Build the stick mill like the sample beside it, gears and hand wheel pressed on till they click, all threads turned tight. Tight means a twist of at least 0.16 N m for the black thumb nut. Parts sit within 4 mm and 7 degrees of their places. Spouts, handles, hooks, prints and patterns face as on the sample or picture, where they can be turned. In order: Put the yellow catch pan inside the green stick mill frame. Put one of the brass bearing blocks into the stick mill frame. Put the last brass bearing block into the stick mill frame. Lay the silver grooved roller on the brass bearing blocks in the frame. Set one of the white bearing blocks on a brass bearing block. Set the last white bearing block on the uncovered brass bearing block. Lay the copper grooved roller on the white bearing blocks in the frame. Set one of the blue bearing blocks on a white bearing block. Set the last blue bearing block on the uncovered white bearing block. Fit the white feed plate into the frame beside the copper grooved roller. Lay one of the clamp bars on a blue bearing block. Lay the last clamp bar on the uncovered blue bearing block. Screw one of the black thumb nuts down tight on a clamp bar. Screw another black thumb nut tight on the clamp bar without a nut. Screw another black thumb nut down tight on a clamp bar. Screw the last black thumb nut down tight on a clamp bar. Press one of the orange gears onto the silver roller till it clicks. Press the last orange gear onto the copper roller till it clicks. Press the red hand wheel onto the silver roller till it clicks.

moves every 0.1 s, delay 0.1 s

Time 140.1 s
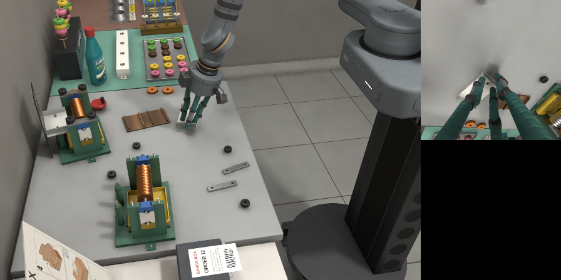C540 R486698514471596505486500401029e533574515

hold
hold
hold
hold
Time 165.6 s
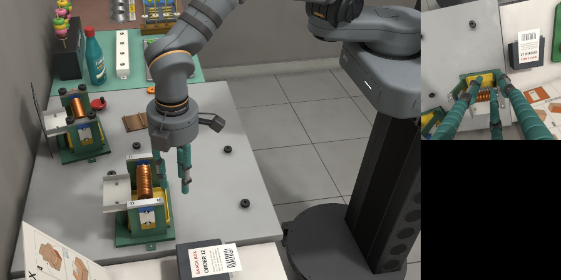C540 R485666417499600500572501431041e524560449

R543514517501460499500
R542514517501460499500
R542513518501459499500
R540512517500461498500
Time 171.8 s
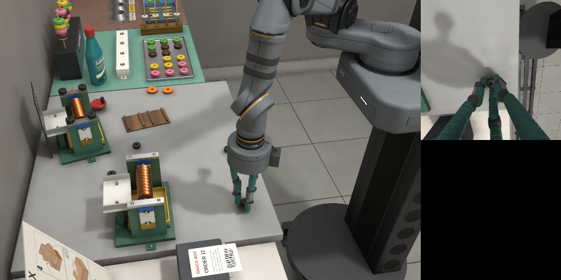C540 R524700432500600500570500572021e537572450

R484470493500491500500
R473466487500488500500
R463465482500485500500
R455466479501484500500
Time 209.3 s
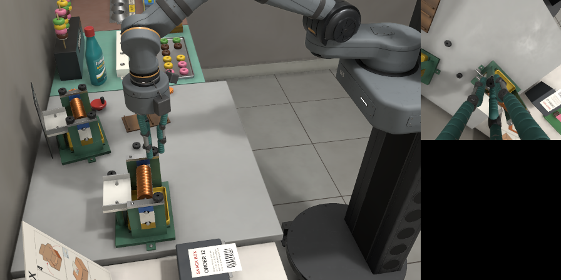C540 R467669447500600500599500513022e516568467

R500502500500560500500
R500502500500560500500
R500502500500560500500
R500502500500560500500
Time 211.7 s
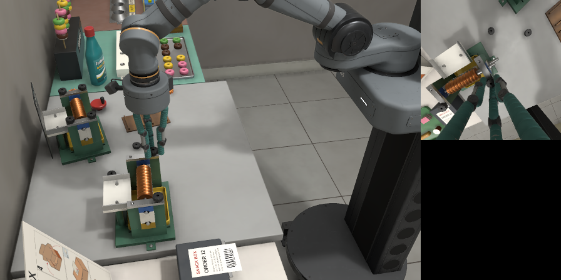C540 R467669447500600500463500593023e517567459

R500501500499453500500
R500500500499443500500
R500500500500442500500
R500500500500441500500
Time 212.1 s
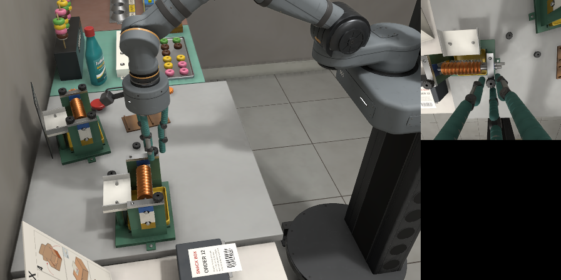C540 R467670447500600500418500557028e516566461

R500500500500441500500
R500500501499441500500
R500500500499441500500
R500500500500441500500
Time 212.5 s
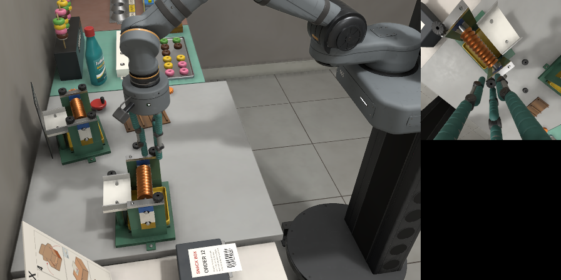C540 R467670447500600500404500471028e516567462

R500500500500442500500
R500500500500441500500
R500500500500441500500
R500500500500440500500
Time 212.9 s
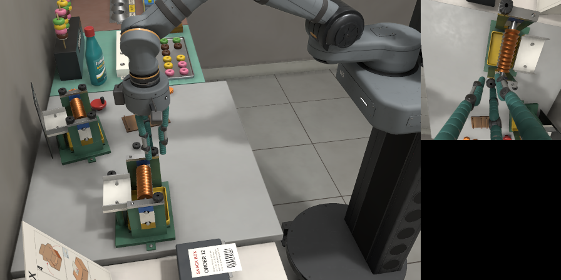C540 R467670447500600500452501412028e516567464

R499500500499441500500
R500500500499441500500
R500500501500441500500
R500500500500441500500
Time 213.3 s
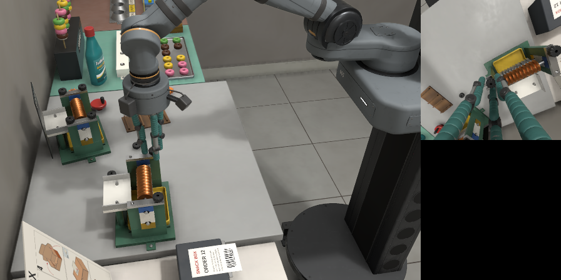C540 R467670447500600500538500408028e516567465

R500500499500441500500
R500500500500441500500
R500500500500441500500
R500500501500442500500
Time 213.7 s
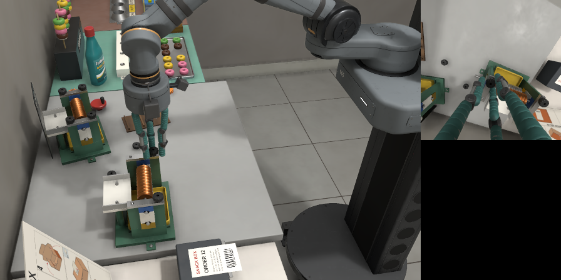C540 R467670447500600500599500484028e516568467

R500500500500442500500
R500500500500441500500
R500500499500441500500
R500500500500441500500
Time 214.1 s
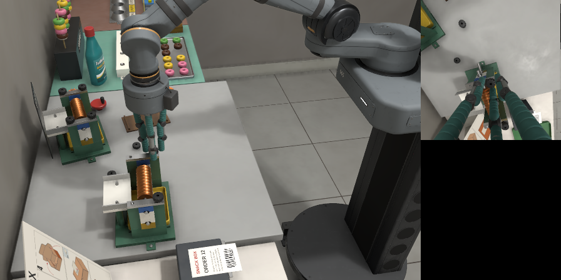C540 R467670447500600500575500566028e516569468

R500500500500445500500
R500500500500465501500
R500500500
hold
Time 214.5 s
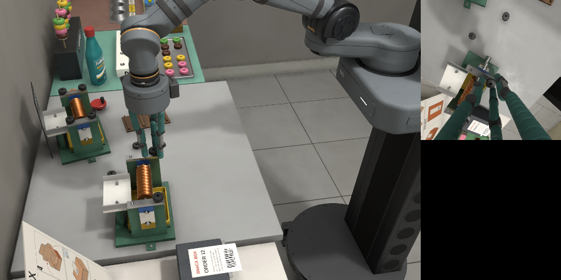C540 R467670447500600500511500599028e516569468

hold
R500500500500501499490
R500500500500505499500
R500500500500525500500
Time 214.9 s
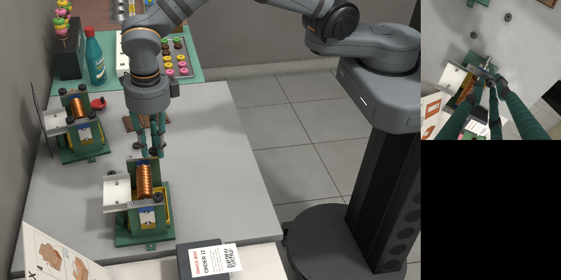C540 R467670447500600500510500600028e516570468

R500500500500547500500
R500500500500557500500
R500500500500559500495
R500500500500559500500
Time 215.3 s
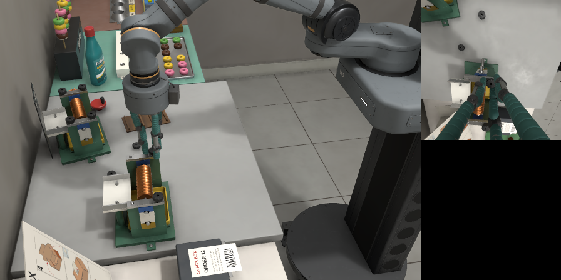C540 R467670447500600500554500584022e516569468

R500500500500559500500
R500500500500559499500
R500500500500559499500
R500500500500559500500e500501501
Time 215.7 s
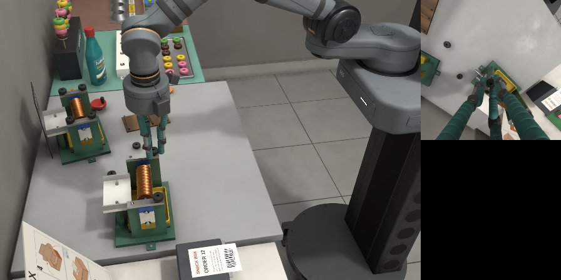C540 R467670447500600500599500510022e516568466

R500500500500560500500
R500500500500559500500
R500500500500559500500
R500500500500559500500
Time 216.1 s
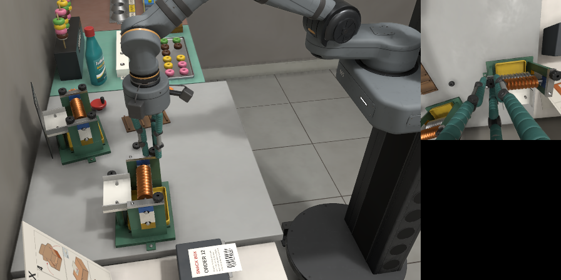C540 R467670447500600501561501421022e516568466

R500500500500560500500
R500500500500559500500
R500500500500559500500
R500500500500560500500
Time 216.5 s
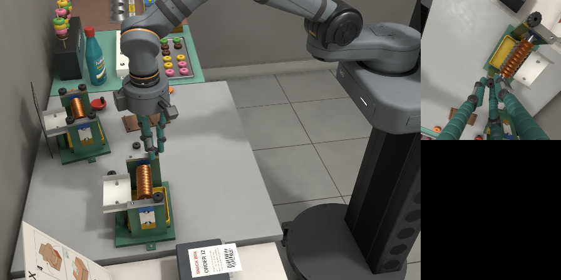C540 R467670447500600501477501403022e516567464

R500500500499559500500
R500500500500559500500
R500500500500560500500
R500499500500559500500
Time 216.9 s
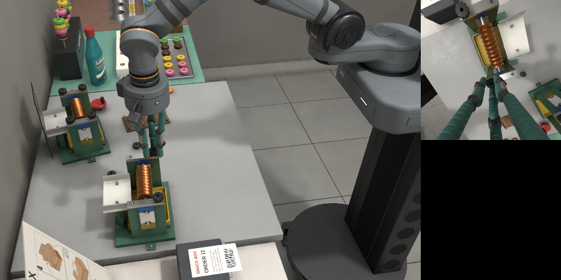C540 R467670447500600500410500457022e516567463

R500499500500559500500
R500499500500559500500
R500499500500559500500
R500499500500559500500
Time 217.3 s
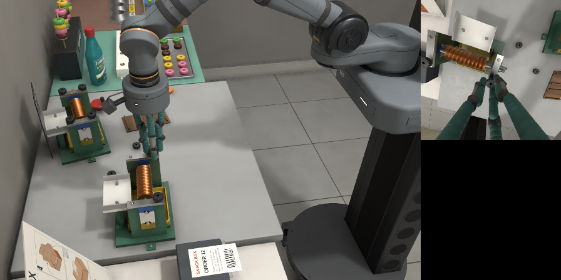C540 R467670447500600500406500534022e516567461

R500499500500555500500
R500499500500534500500
R500499500500512500500
R500499500500502500500
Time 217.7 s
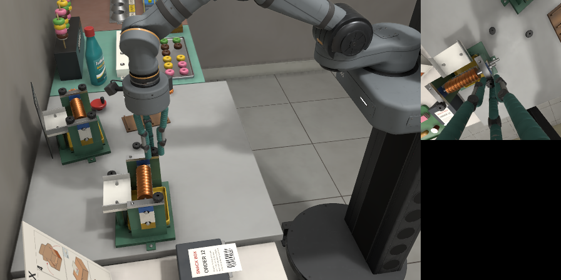C540 R467670447500600500463500593022e517567460

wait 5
R500498500
hold
hold
R500498500500499500510
R500498500500495500506
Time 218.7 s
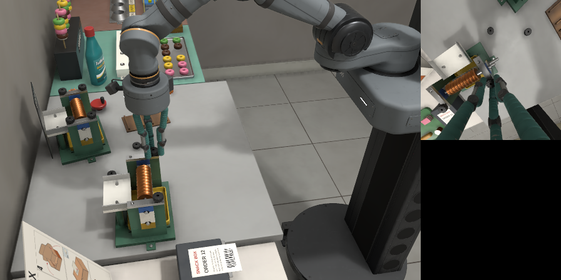C540 R467670447500600500465500594022e517567460

R501498500500475500500
R501500500500453500500
R500501500500443500500
R500501500500441500500
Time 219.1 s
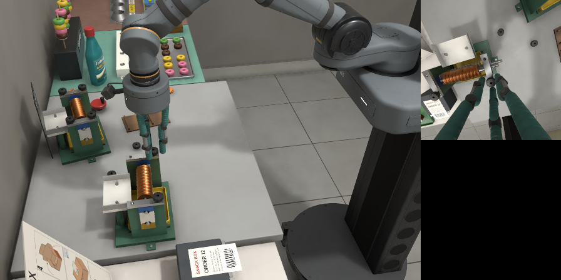C540 R467669447500600500433500575028e517566460

R501500500500441500500
R501500500500441500500
R500500500500441500500
R500500500500441500500
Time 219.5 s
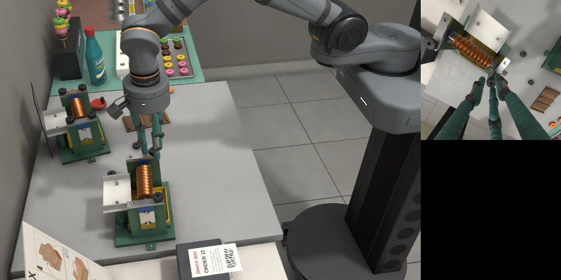C540 R467669447500600500400500495028e516566462

R500500500500441500500
R500500500500441500500
R500500500500441499500
R500500500500440499500
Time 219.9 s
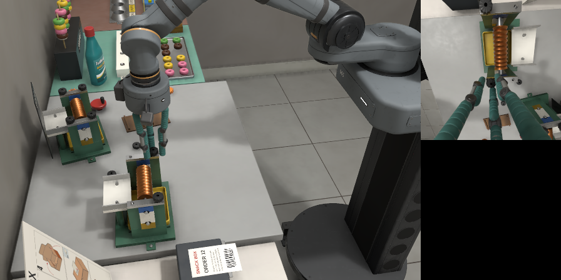C540 R467669447500600501441500419028e516566463

R499500501499441500500
R500500500499441500500
R500500500500441500500
R500500500500441500500
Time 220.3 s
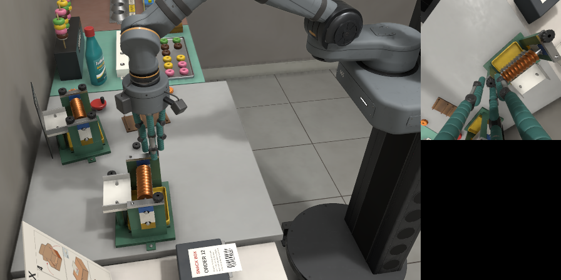C540 R467669447500600500527500404028e516567465

R500500500500441500500
R500500500500441500500
R500500500500441500500
R500500500500441500500
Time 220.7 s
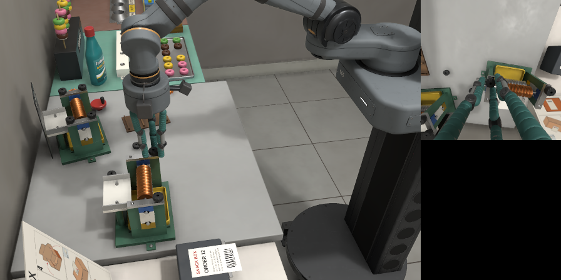C540 R467669447500600500592500461028e516568466

R500500500500441500500
R500500500500441500500
R500500500500440500500
R500500500500441500500
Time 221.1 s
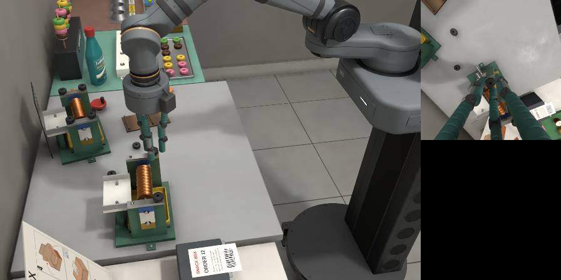C540 R467669447500600500593500537028e516569467

R500500500500441500500
R500500500500445500500
R500500500500465500500
hold
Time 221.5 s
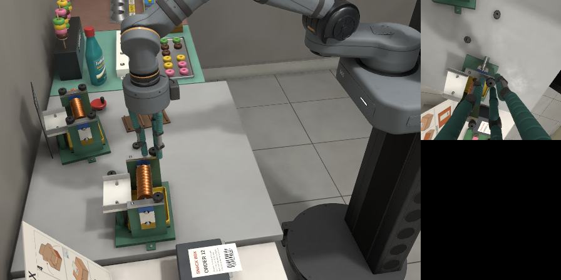C540 R467669447500600500530500596028e516569468

hold
R500500500500500500500
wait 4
R500501500
hold
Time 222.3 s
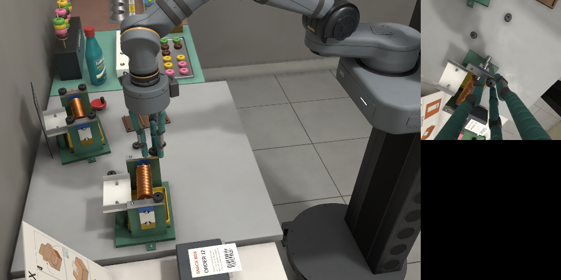C540 R467669447500600500509500600028e516569468

hold
hold
R500500500500501500491
R500500500500505500500
R500500500500525500500
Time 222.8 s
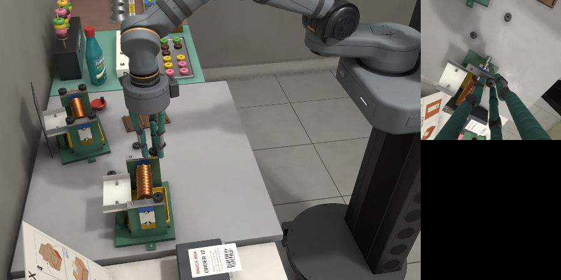C540 R467670447500600500511500599026e516570468

R500500500500546500500
R500500500500556500500
R500500500500559500495
R500500500500559500500
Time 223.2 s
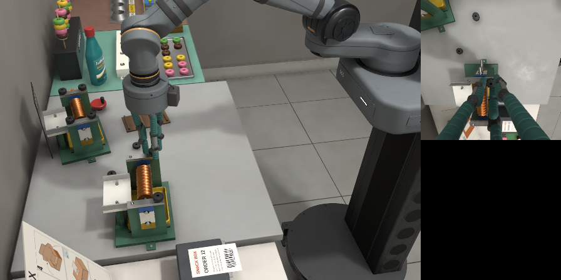C540 R467670447500600500571500570022e516569467

R501500500500559500500e500500500
R501500500500560500500
R500500500500559500500
R500500500500559500500
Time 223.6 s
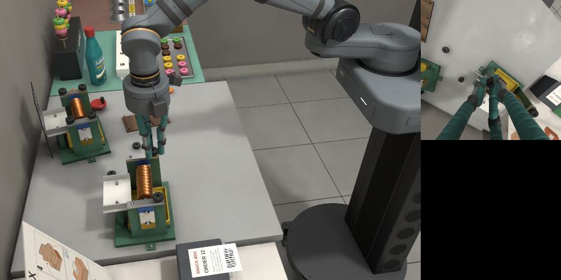C540 R467670447500600500599500488021e516568467

R500500500500559500500
R501500500500560500500
R501500500500560500500
R501499500500559500500
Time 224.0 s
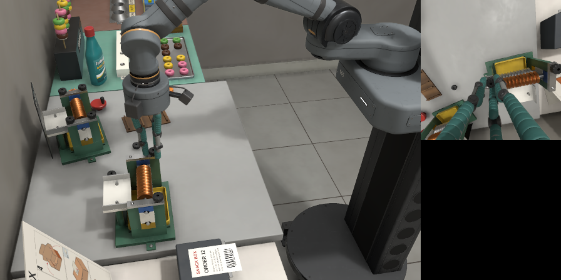C540 R467670447500600500552501415021e516568466

R500499500500559500500
R500499500500559500500
R500499500499559500500
R501499500499560500500
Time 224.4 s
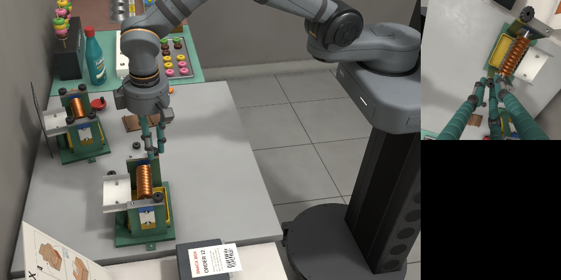C540 R467670447500600501477501403021e516567464

R501499500500559500500
R501499500500559500500
R500499500500559500500
R500499500500559500500
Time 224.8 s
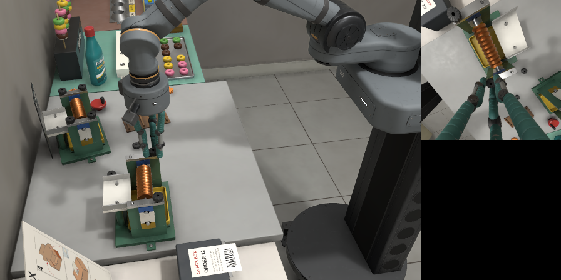C540 R467670447500600500410500457021e516567463

R500499500500559500500
R501499500500560500500
R500499500500560500500
R500499500500559500500
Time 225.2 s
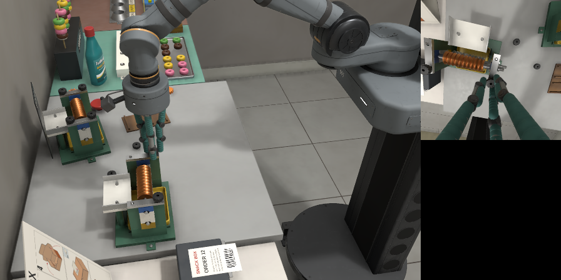C540 R467670447500600500416500554021e516566461

R500499500500555500500
R501499500500534500500
R501499500500512500500
hold
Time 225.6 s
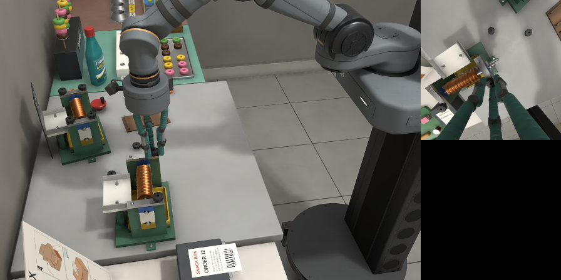C540 R467670447500600500465500594021e517567459

hold
R501499500500499500510
R501499500500495500506
R501499500500476500500
R500499500500456500500
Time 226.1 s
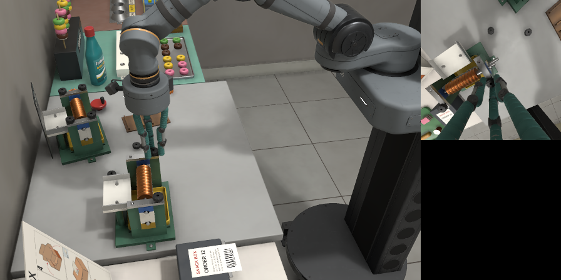C540 R467670447500600500462500593026e517567459

R499500500500447500500
R499501500500445500500
R500500500499444500500
R500500500499445500500
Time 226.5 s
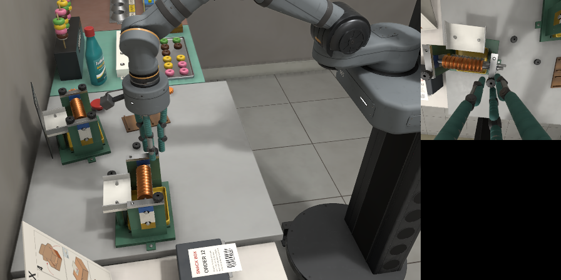C540 R467670447500600500410500543028e516566460

R500500500500445500500
R500500500500445500500
R500500500500445500500
R500500500500445500500
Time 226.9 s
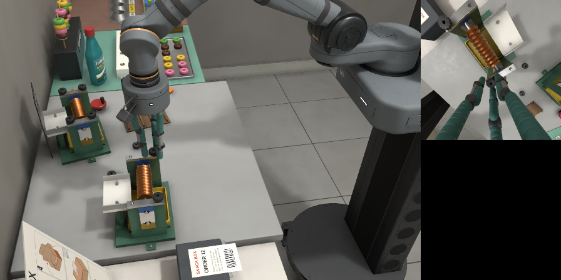C540 R467670447500600500408501462028e516567462

R500500500499445500500
R500500500499445500500
R500500500500445500500
R500500500500445500500
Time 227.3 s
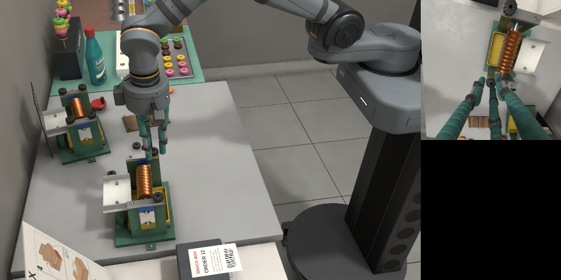C540 R467670447500600500466500406028e516567464

R500500500500445500500
R500500501500444500500
R500500500500445500500
R500500500500445500500
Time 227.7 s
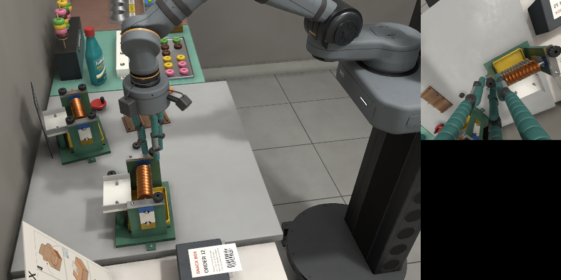C540 R467670447500600500538500408028e516567465

R500500500500445500500
R500500500500445500500
R500500500500445500500
R500500500500445500500
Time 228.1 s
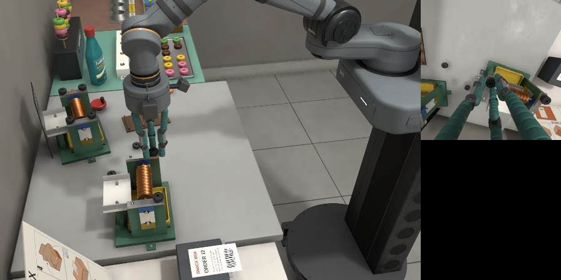C540 R467670447500600500597500477028e516568466

R500500500500446500500
R500500500500445500500
R500500500500445500500
R500500500500448500500
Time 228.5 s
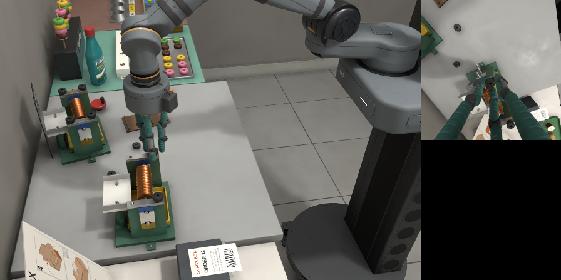C540 R467670447500600500583500556028e516568467

R500500500500468500500
R500500500500489500500
hold
hold
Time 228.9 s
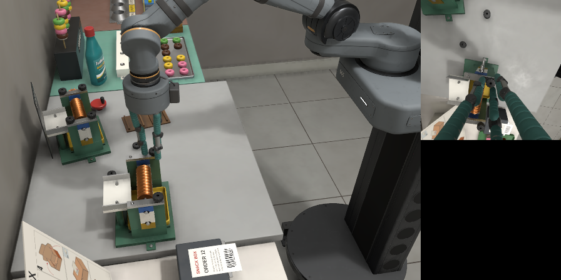C540 R467670447500600500546500589028e516569468

R500500500500501500488
R500500500500505500500
R500500500500524500500
R500500500500544500500e500501501
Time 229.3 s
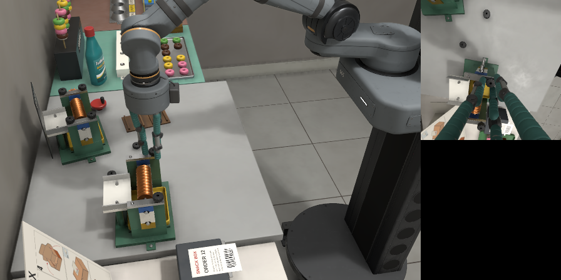C540 R467670447500600500548500588024e516569468

R500500500500554500500
R500500500500556500500
R500500500500556500490
R500500500500556500500
